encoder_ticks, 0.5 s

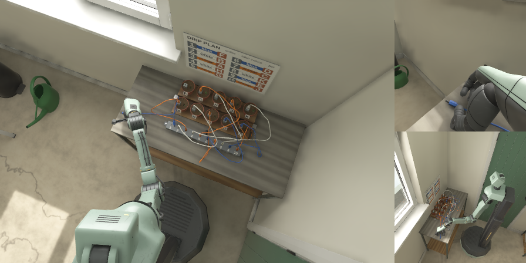R joints -36 10 99 10 -68 20, 514 405 26, -15 35 -93, 92 39 0, 13, tips 22 34 128, 23 79 130, 8 53 89, -13 48 79. Torso joints 593. Base. Camera 212 -150 1519, 23 10 -97, 38 -93 0
1639,2167,3175,2157,1271,2280,13,22,34,128,23,79,130,8,53,89,-13,48,79,593,0,0,2048

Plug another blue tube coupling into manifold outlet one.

1624,2163,3116,2151,1336,2282,13,22,34,128,23,79,130,8,53,89,-13,49,79,593,0,0,2048
